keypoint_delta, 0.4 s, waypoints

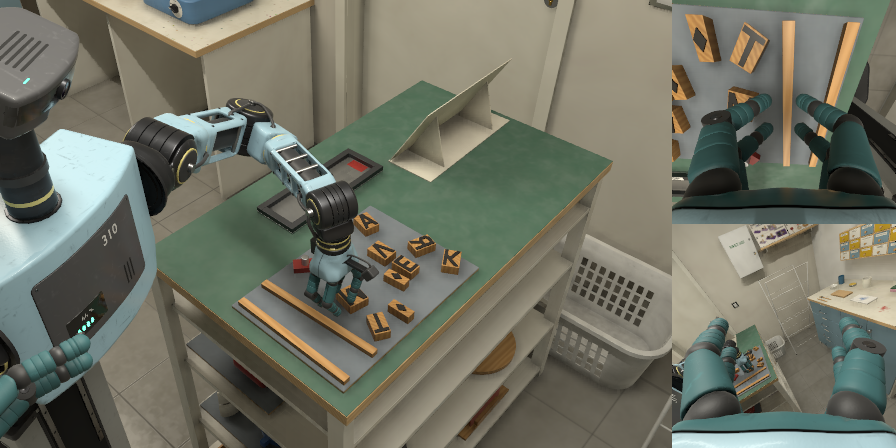R -192 481 304, 89 10 45, 39 34 -85, 112, tips 19 -66 131, 19 66 131, -19 66 131, -19 -66 131. L -4 939 865, 3 100 -1, -64 1 -77, 24, tips 19 20 131, 19 -20 131, -19 -20 131, -19 20 131. Base. Camera 1032, 0 66 75, 100 0 0

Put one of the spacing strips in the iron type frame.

R500500500500500500500500500 L497571498493501501493502501t500500500i500500500m500500500r500500500 B500500500
